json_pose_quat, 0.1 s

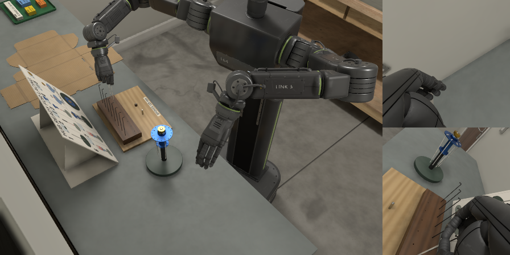R 386 -419 156, 0 0 -100, 56 83 0, 0, tips 14 33 90, 16 43 92, 6 38 53, -9 35 47, -18 35 43. L 546 158 347, 0 0 -100, -100 0 0, 81, tips 13 10 103, 18 -89 104, 3 -90 105, -11 -90 102, -24 -88 86. Base. Camera 1070 479 1155, -52 -39 -76, -60 80 0
{"right": {"position": [0.386, -0.419, 0.156], "rotation": [0.001, -0.295, -0.955, 0.002], "gripper": 0.000, "thumb": [0.014, 0.033, 0.090], "index": [0.016, 0.043, 0.092], "middle": [0.006, 0.038, 0.053], "ring": [-0.009, 0.035, 0.047], "little": [-0.018, 0.035, 0.043]}, "left": {"position": [0.546, 0.158, 0.347], "rotation": [0.000, 0.708, -0.707, -0.002], "gripper": 0.081, "thumb": [0.013, 0.010, 0.103], "index": [0.018, -0.089, 0.104], "middle": [0.003, -0.090, 0.105], "ring": [-0.011, -0.090, 0.102], "little": [-0.024, -0.088, 0.086]}, "base": [0.000, 0.000, 0.000]}

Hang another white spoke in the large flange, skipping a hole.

{"right": {"position": [0.386, -0.419, 0.165], "thumb": [0.016, 0.041, 0.085], "index": [0.018, 0.034, 0.086], "ring": [-0.008, 0.035, 0.047]}, "left": {"rotation": [0.001, 0.708, -0.707, -0.001]}}
